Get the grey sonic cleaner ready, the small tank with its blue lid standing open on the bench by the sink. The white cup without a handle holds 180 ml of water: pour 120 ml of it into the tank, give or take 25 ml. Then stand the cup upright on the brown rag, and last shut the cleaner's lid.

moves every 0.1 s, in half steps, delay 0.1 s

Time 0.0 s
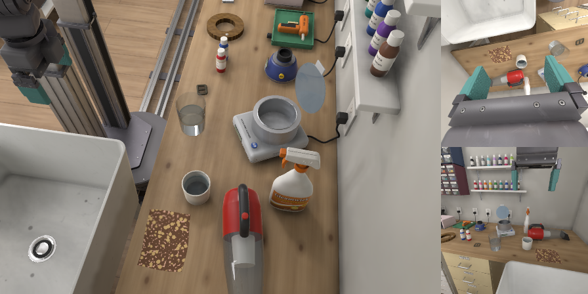C557 R419629376500600500516500599094e417581401

hold
R503500497497496500500
R510500493496488501500
R519500488491478502500
R528500483487470504500
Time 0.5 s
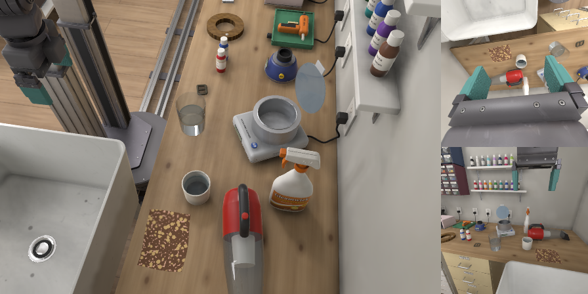C557 R420629375500600499513501599094e417581401

R534498480484464503500
R535498482483462502500
R536496483484462503500
R536496483483462505500
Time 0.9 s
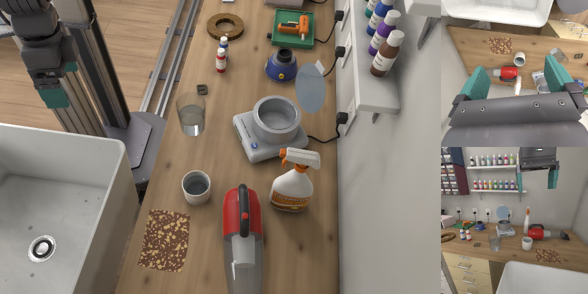C557 R427629371499599488486512598094e422581402

R538494482483462505500
R536494483483464505500
R538494485483464508500
R539492486483464508500
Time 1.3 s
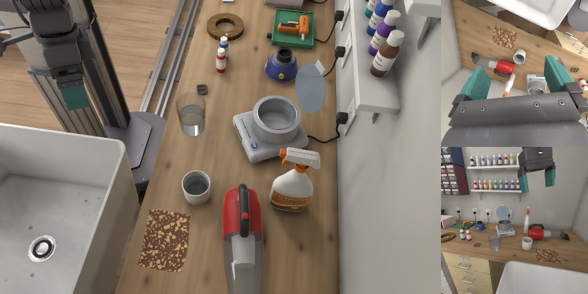C557 R434628368500597476461522590094e428581404

R542492486483462508500
R539490486483462508500
R540490488483462508500
R542490489483464508500
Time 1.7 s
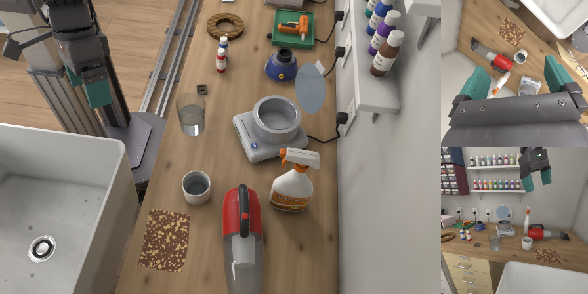C557 R442626365502594465438529573094e433581406

R543488491483464508500
R543488491481464509500
R541486492482464510500
R543486494481466512500
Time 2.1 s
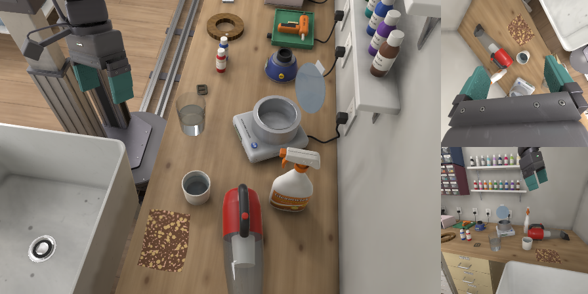C557 R451624363506589455421532552094e438581408

R544486495481466512500
R544486495480466510500
R544484495480464510500
R545484497481464512500
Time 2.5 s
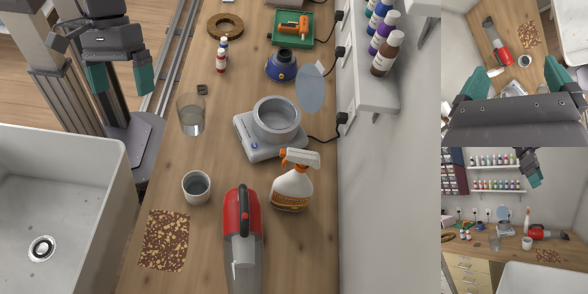C557 R459621362511583446409530528094e443581411

R547484501481466512500
R548482502480466513500
R548482502478468512500
R545482502478468512500
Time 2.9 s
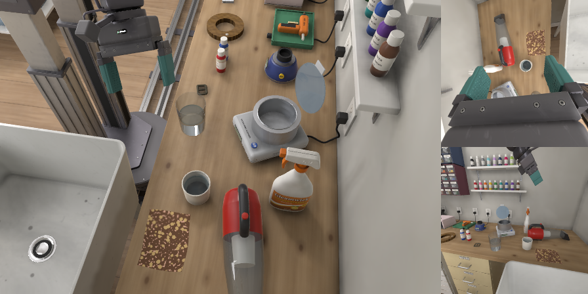C557 R469618362517577438403523501094e448581414

R547480504480468513500
R546480507478468514500
R548480508477468513500
R549480510477468513500
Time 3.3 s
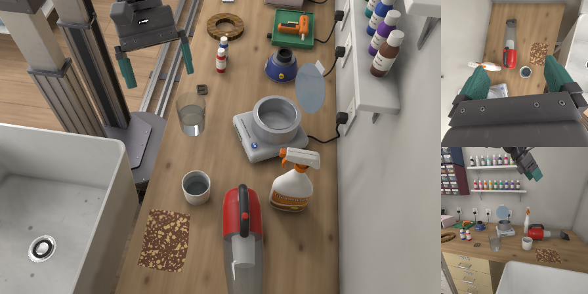C557 R478614363525569432403512478094e452580417

R543482509478472512500
R534484507482478510500
R521490505490486507500
hold
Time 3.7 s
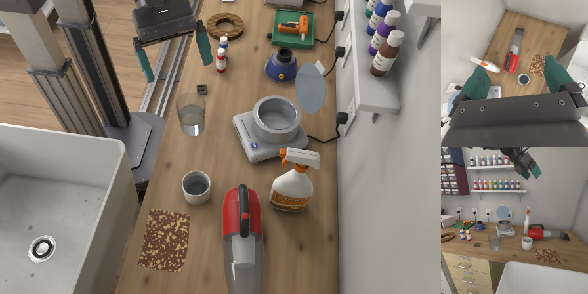C557 R485611365531562428408500460094e456581420

R501498501
hold
hold
hold
R500504500
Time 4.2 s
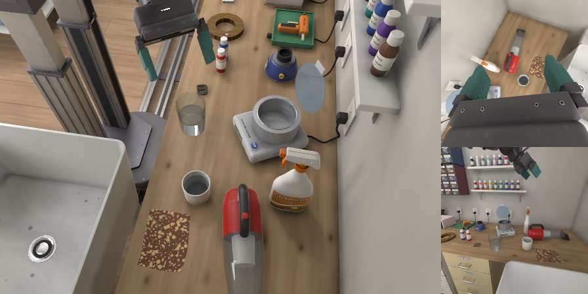C557 R486611365532562428409500459094e456581421

R500510500e500510500
R500518500e500518500
R500524500e500526500
R500532500e500534500
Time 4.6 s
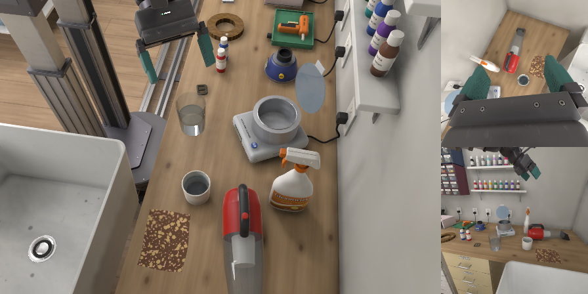C557 R486613365532562428409500459094e456582421

R500540500e500540500
R500548500e500544500
R500554500e500548497
R500560500e502550496
